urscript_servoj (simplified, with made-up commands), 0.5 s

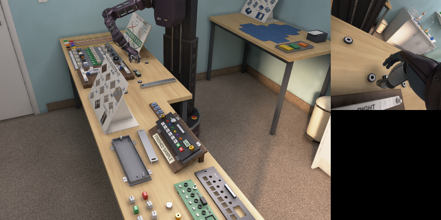R joints 57 53 -90 113 97 -58 -72, 318 -105 840, 0 0 -100, -50 86 0, 41, tips 12 13 105, 20 66 105, 6 66 106, -8 34 56, -18 33 50. Torso joints 704. Base. Camera 1732 1240 1707, -66 -50 -55, -60 80 0
servoj([0.9961, 0.9288, -1.5650, 1.9735, 1.6927, -1.0044, -1.2504])
rq_move(125)
set_thumb([0.012, 0.013, 0.105])
set_index([0.020, 0.066, 0.105])
set_middle([0.006, 0.066, 0.106])
set_ring([-0.008, 0.034, 0.056])
set_little([-0.018, 0.033, 0.050])
set_torso([0.704])
set_base([0.000, 0.000, 0.0000])

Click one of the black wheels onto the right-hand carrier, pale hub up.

servoj([0.9735, 0.9155, -1.5701, 1.9438, 1.6840, -0.9888, -1.2711])
set_thumb([0.012, 0.012, 0.105])
set_middle([0.006, 0.066, 0.105])
